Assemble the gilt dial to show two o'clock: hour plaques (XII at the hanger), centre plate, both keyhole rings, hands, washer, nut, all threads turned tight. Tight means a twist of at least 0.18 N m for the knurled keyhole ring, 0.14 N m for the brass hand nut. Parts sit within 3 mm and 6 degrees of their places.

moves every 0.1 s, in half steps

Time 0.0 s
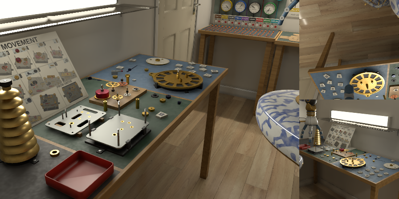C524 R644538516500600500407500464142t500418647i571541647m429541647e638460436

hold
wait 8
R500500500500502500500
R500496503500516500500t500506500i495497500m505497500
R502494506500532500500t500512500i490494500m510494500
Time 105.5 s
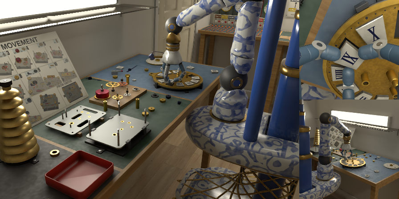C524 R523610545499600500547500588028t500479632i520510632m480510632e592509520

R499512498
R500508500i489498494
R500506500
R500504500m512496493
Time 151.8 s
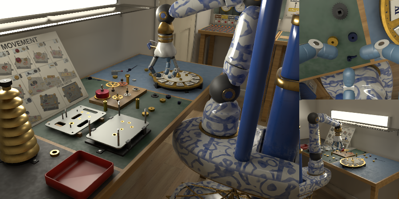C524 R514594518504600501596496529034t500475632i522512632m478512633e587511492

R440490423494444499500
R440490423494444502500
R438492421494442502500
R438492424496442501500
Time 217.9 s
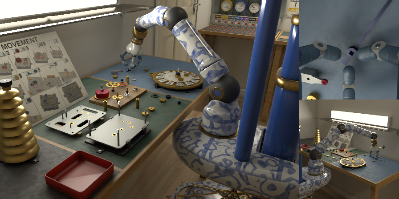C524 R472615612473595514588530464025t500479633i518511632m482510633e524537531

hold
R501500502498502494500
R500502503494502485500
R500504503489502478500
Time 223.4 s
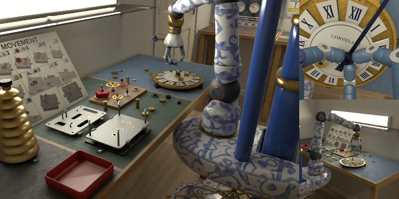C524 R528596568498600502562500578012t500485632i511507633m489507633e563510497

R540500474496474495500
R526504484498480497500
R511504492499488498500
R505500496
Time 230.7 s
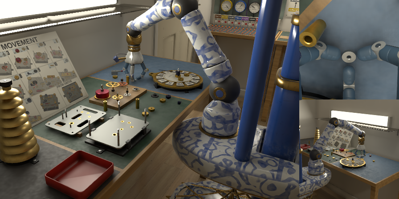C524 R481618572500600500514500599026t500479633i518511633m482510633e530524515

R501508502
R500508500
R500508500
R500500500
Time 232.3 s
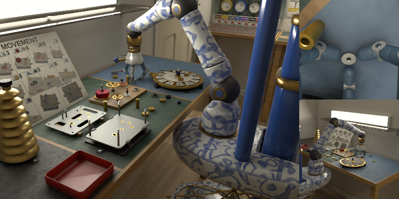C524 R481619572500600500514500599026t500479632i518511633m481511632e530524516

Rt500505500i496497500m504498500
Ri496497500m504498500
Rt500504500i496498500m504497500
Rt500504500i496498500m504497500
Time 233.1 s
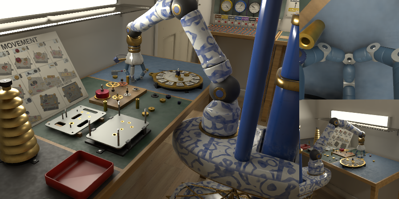C524 R481619572500600501514499599014t500485632i513507633m486508632e530524516

R515484494500502500500i496498497
R531468488500506500500
R555454480500510500500i495497496m505497497
R578446476499514498500t500503498i494497496m506497496
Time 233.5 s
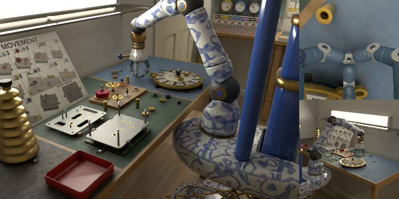C524 R488613570500600501519499598014t500485632i513507632m486508632e536519511

R598442476499516498500t500504498m507497496
R610444482499516498500i493496495m507496495
R617450488499514498500t500505497i492496494m508496495
R616458490499514498500
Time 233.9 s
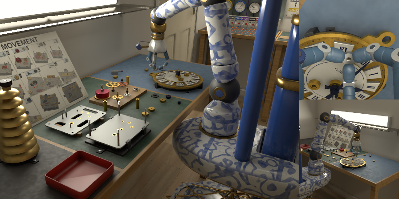C524 R511601565500600501530499595014t500485632i513507632m486507632e554511501

R607466495499514498500
R591478496499512498500
R568494498499510498500
R546502499499508498500
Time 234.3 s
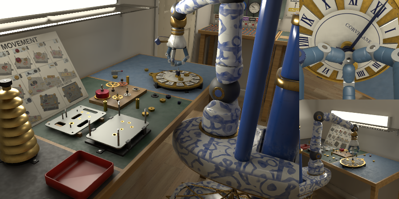C524 R531596564499600500539500592014t500485632i513507632m486507632e566509494

R523504501
hold
hold
hold
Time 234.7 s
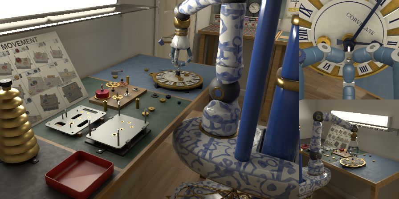C524 R534597564500600500540500592014t500485632i513507632m486507632e567509494

R500502500
R498506501
R498510501
R498510501
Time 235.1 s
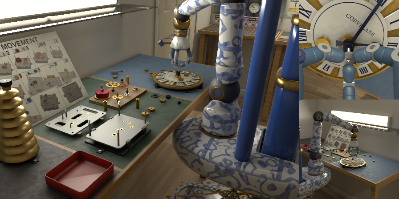C524 R534598564500600500540500592014t500485632i513507632m486507632e567509494

R498508501
R500508500
R500510500
R500498500
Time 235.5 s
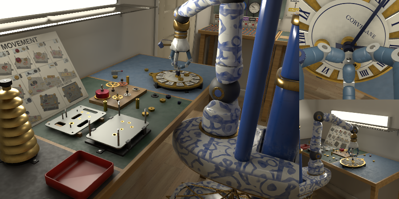C524 R534600564500600500540500592014t500485632i512507632m486507632e566509495

hold
hold
hold
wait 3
R500502500
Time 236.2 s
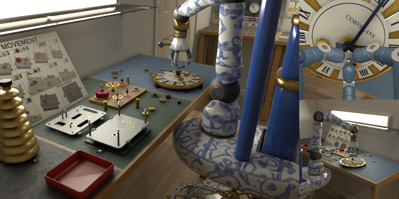C524 R534599564500600500540500592014t500485632i512507632m486507632e566509495

R500504500
R500506500
R500508500
R500510500
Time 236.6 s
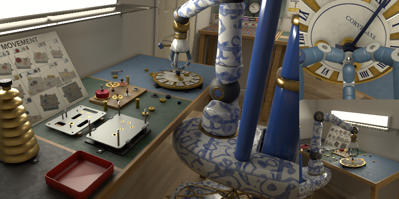C524 R534601564500600500540500592014t500485632i512507632m486507632e566509495

R500510500
R500508500
R500506500
R500504500
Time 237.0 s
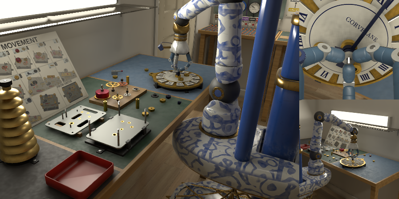C524 R534603564500600500540500592014t500485632i513507632m486507632e565509495

hold
hold
Rt500504498i494497497m506497497
Rt500501499i498499499m502499499
Rt500499500i501500500m499500500
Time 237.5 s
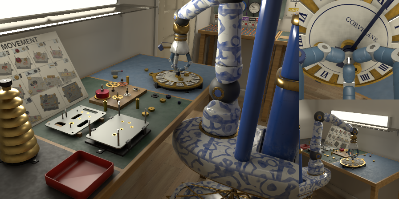C524 R534603564500600500540500592014t500485632i513507632m486508632e565509495

Rt500498500i501501500m499501500
Rt500497500i502501500m498501500
Rt500497500i503502500m497502500
Rt500497500i504502500m497502500
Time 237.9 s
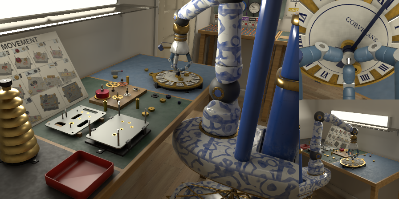C524 R534603564500600500540500592020t500482632i515508632m484509632e565509495

Ri504502500
Rt500498501
Rm499501501
hold
Ri500501500
R500496500
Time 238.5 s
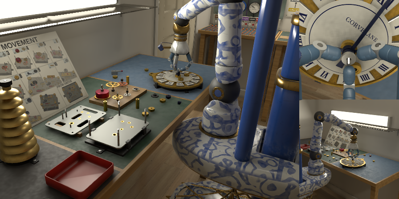C524 R534603564500600500540500592025t500479633i518510632m482510633e565509495

R497482502500494500500
R491472511500486500500
R477478526500470500500
R463486544501456502500
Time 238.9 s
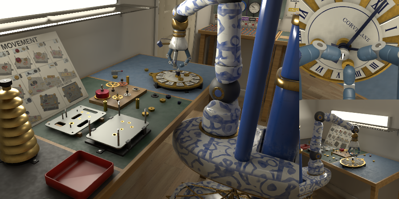C524 R531598567500600500528500596026t500479633i518511632m482510633e563510497

R454498555501446502500
R450508561502440503500
R450516561502440503500
R449518559504438502500
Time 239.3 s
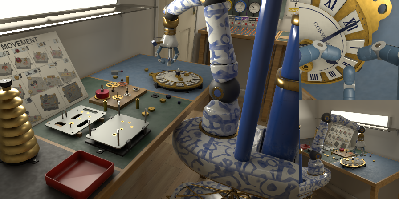C524 R520600580498600500485499599026t500479633i518511632m482511633e552513508

R448522562504438502500
R448522562505440504500
R450524561505440504500
R450526558506440501500
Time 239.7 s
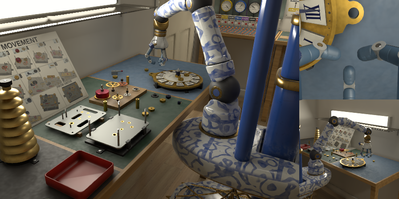C524 R509605594496600501441497581026t500479633i518511632m482511633e542520521

R450528558506440501500
R453528554506442501500
R461524545504450502500
R470520534504458502500
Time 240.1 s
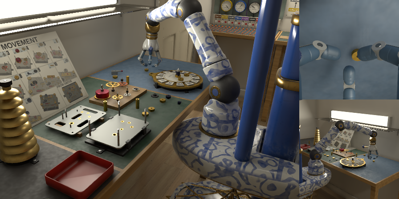C524 R499611605495600502413495549026t500479633i518511632m482511633e536530533

R479516522504466502500
R488512514503476500500
R495504506503488500500
hold
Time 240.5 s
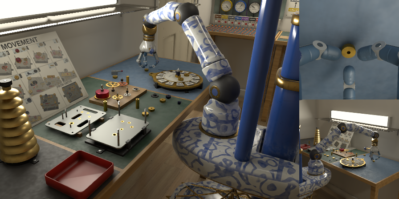C524 R496613609494600502405494531026t500479633i518511632m482511633e535533537

R500498500
hold
R500502500
R500506500498500497500
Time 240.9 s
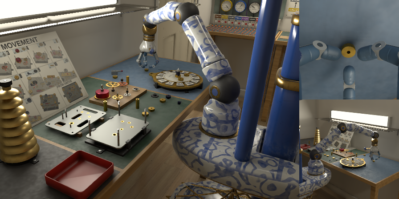C524 R496613609494600503405494531026t500479633i518511632m482511633e535533536

R498510501498500494500
R498510501498500494500
R500508500498500494500
R498510501498500494500
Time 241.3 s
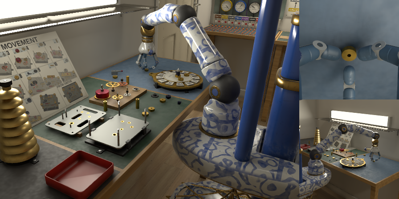C524 R495616609499600501405499531026t500479633i518511632m482511633e533536538

R497510500
R500510500
R500510500
R500510500
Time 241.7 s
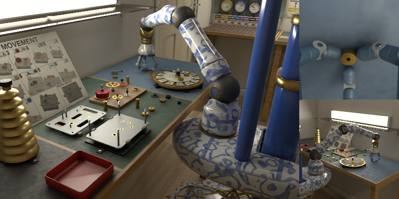C524 R495618609500600500405500531026t500479633i518511632m482511633e532537539

R500510500
R500508500
R500508500
R500508500
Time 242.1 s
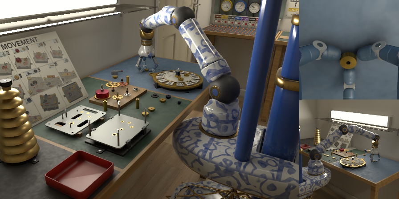C524 R495620609500600501405500531026t500479632i518511632m482511632e532538539

R500500500
R500498500
hold
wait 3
R500494500
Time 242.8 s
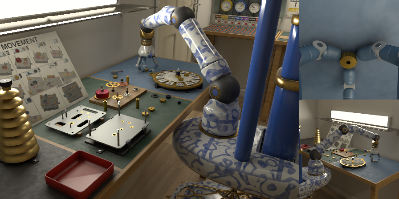C524 R495620609500600500405500531026t500479633i518511632m482511633e532538539

R500490500
hold
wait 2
Rt500505500i496498501m504497500
hold
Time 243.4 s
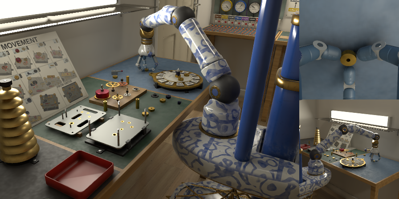C524 R495618609500600500405500531024t500480633i517510633m483510633e532537539

Rt500505500i496497500m505497500
Rt500499500i499499500m502499500
Rt500501498i496497497m504498497
Rt500504497i493496495m507496495
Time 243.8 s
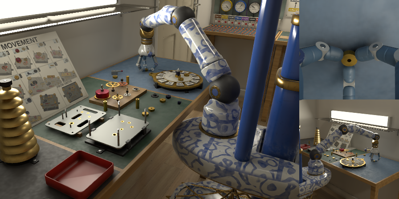C524 R495618609500600500405500531019t500482633i515509633m485508633e532537539

Rt500507496i490495493m509495493
Ri491495494
R504494495500496500500i492495495m508496495
R508484484500488500500
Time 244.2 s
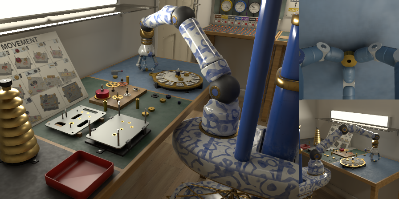C524 R495618609500600500405500531016t500483632i514508632m486508632e532537538

R518472470500476500500
R527464456500462500500
R536460444500450500500
R543456440500444500500
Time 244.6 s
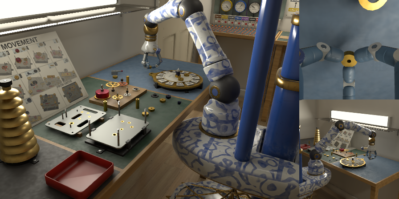C524 R500612601500600501400500508016t500484632i514508632m486508632e539527530

R548452436499442498500
R550454437499440498500
R552456438499438498500
R554458441499440498500
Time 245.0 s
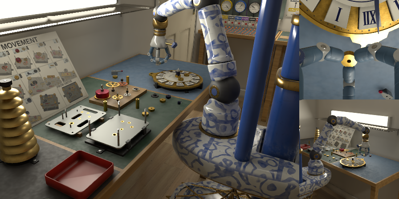C524 R511602587499600501407500464016t500484632i514508632m486508632e551516517

R555462443499438498500
R556468445499436498500
R556476447499434498500
R554486449499432498500
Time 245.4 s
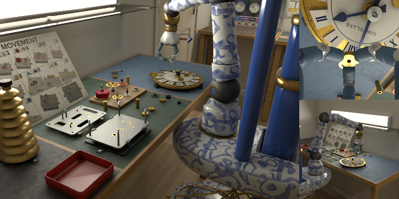C524 R523595575499600501435500424016t500484632i514508632m486508632e561511502

R547496456499436498500
R539504465499442498500
R529508475499452498500
R517510486499464498500
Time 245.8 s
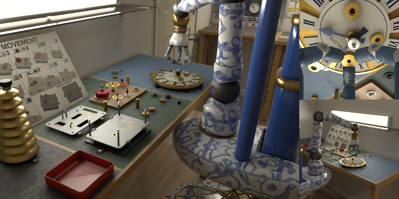C524 R532594565499600501476500403016t500484632i514508632m486508632e566509493

R509508491499478498500
hold
hold
R500500500500500500500m507495495
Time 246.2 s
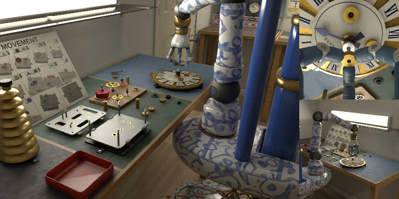C524 R534596564499600500490500400016t500484632i514508632m486508632e566509493

hold
hold
R500502500
R498506501
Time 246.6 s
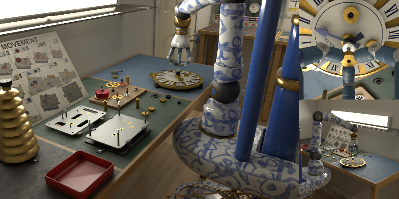C524 R534596564499600500490500400016t500483632i514508632m486507632e567509493

R497510500
R499510498
R500510500
R500510500
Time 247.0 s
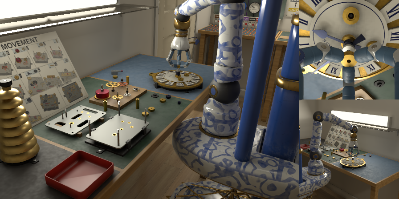C524 R534599564499600500490500400016t500483632i514508632m486507632e566509494

R500510500
R500508500
R498508501
hold
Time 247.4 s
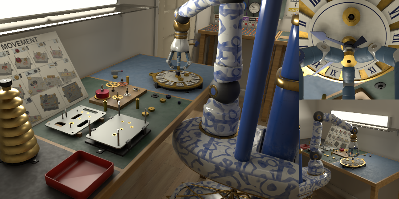C524 R534600564499600500490500400016t500484632i514508632m486507632e566509494

R500500500
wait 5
R500500500500506500500
R500500500500538500500
R500500500500572500500
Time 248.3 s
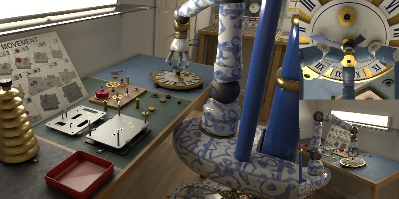C524 R534600564499600500470500405016t500484632i514508632m486507632e566509494

R500500500500588500500
R500500500498592501500
R500502500498590501500
R500502500500590500500
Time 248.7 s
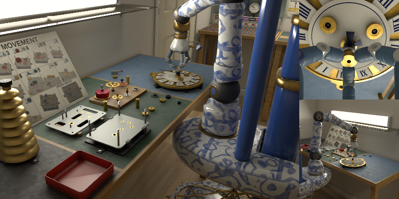C524 R534600564500600500416500446016t500484632i514508632m486507632e566509494

R500500500500592500500
R500500500500590500500t500506496i493495496m507496496
R500502500500590500500
R500500500500584500500
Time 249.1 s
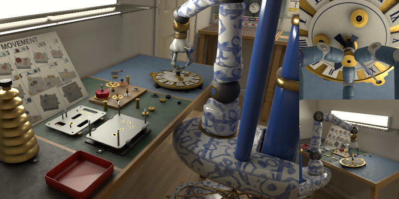C524 R534600564500600501401500512016t500484632i514508632m486507632e566509494

R500498500498552501500
R500494500
R500494500501502502500
hold
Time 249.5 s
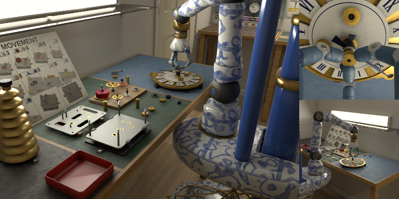C524 R534600564500600501404499527016t500484632i514508633m486508632e566509494

hold
R500490500502500503500t500503498i496497497m504497497
R500484500503502508500t500500499i499500500m501500500
R491484501503502515500t500499500i501501500m499501500
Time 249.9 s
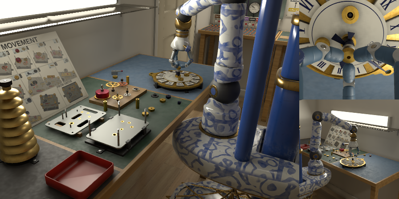C524 R533598564495600502404495527016t500483631i514507632m487507632e567509492

R481492504503500518500t500498500i502502500m498501500
R486502501504500512500t500494501i506503500m494503500
R491510494t500495501m495503500
R489508491i503502500
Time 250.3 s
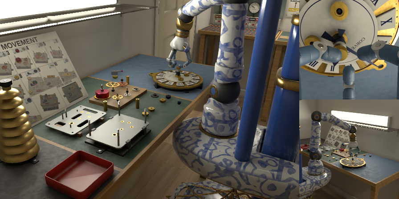C524 R530598564488599505405487527026t500480630i519510632m482510632e568509490

R483506490t500497502
R482506496t500497503
R481506501498500501500t500497503
R483506510
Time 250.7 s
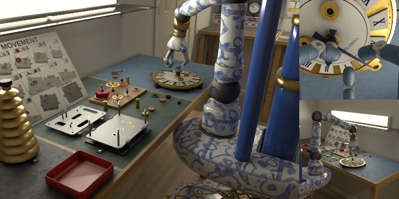C524 R527598564488599504405488527028t500478631i519511633m481511632e567509491

R487508517t500497504
R497508520
R504508519
R512508516
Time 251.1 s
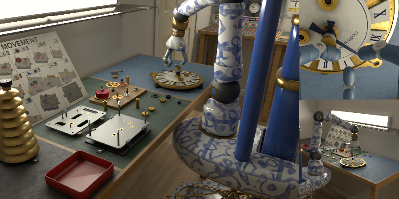C524 R526598567488599504405488527027t500479631i519511633m481511632e566509494

R518508512t500496505
R520506503t500494505
R519506496t500493506
R516508488t500492506
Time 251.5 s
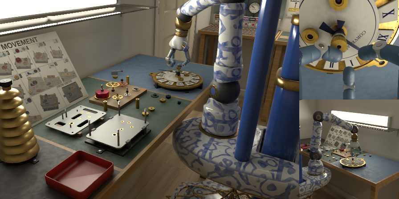C524 R530598567488599504405487527026t500481631i519511633m481511632e566509494

R510508483t500491506
R502508479t500490506
R493508480t500490506
R487508485t500490507
